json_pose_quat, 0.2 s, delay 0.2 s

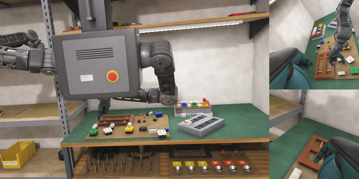R 373 154 96, -2 32 -95, 100 5 0, 38, tips 15 10 124, 15 83 125, 7 44 74, -10 40 66. L 321 383 419, 1 1 -100, -51 86 0, 96, tips 15 12 123, 21 -106 124, 4 -106 125, -13 -107 122. Base. Camera -924 -256 538, 97 13 -21, 12 -99 -8
{"right": {"position": [0.373, 0.154, 0.096], "rotation": [0.121, -0.679, -0.715, -0.112], "gripper": 0.038, "thumb": [0.015, 0.010, 0.124], "index": [0.015, 0.083, 0.125], "middle": [0.007, 0.044, 0.074], "ring": [-0.010, 0.040, 0.066]}, "left": {"position": [0.321, 0.383, 0.419], "rotation": [0.007, -0.263, 0.965, 0.004], "gripper": 0.096, "thumb": [0.015, 0.012, 0.123], "index": [0.021, -0.106, 0.124], "middle": [0.004, -0.106, 0.125], "ring": [-0.013, -0.107, 0.122]}, "base": [0.000, 0.000, 0.000]}

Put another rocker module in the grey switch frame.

{"right": {"position": [0.373, 0.182, 0.074], "rotation": [0.125, -0.690, -0.702, -0.121], "ring": [-0.010, 0.040, 0.065]}, "left": {"position": [0.321, 0.382, 0.419], "rotation": [0.007, -0.263, 0.965, 0.003]}}
